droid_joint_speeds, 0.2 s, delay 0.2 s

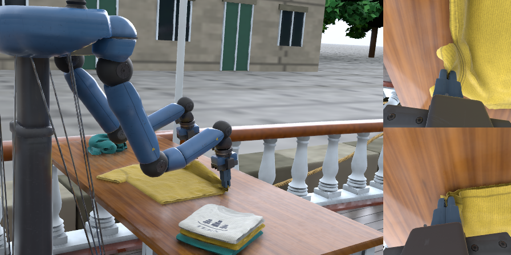R joints -5 21 93 -1 -104 95, 585 -176 36, 17 0 -98, -98 1 -17, 4. L joints -8 29 89 -3 -107 -98, 623 153 81, 19 3 -98, -95 25 -18, 4. Torso joints 625. Base. Camera -525 -1586 612, 54 82 -20, 84 -54 6

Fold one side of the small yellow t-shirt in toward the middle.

[-0.02, -0.23, 0.35, -0.03, 0.09, 0.01, 0.98, -0.12, -0.31, 0.57, -0.19, -0.11, 0.40, 0.98, 0.000, 0.000, 0.000, 0.00]
